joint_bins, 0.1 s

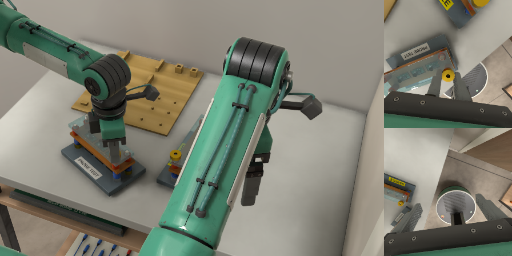R joints 49 5 -50 89 43 -115 58, 577 12 301, 0 0 -100, 0 -100 0, 110. L joints 2 44 -36 120 36 -92 49, 372 266 108, 1 0 -100, 7 -100 0, 24. Torso joints 856. Base. Camera 384 -531 917, 14 72 -68, 99 -16 5

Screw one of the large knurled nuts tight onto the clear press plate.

128 128 128 128 128 128 128 255 135 135 117 128 132 135 89 42 128 128 128 128
